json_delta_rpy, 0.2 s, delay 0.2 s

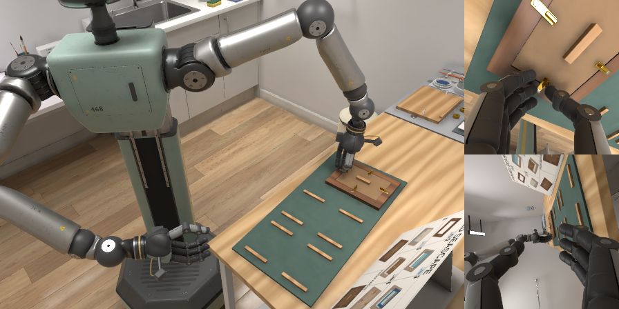R 437 238 139, -17 98 -11, 0 -11 -99, 49, tips 0 -34 145, 23 33 147, 0 33 147, -23 33 147. L 81 720 45, 5 -11 -99, 97 -22 8, 10, tips 0 14 144, 23 -17 148, 0 -14 147, -23 -13 147. Base. Camera 1032 339 904, -78 -1 -63, 3 100 -6

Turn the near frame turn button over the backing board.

{"right": {"position": {"x": -0.2, "y": -0.5, "z": 0.2}}, "left": {"position": {"x": -0.6, "y": -1.3, "z": 6.1}, "grip": 0.07, "thumb": {"thumb_x": 0.0, "thumb_y": 1.9, "thumb_z": 1.4}, "index": {"index_x": 0.0, "index_y": 4.5, "index_z": -1.2}}}
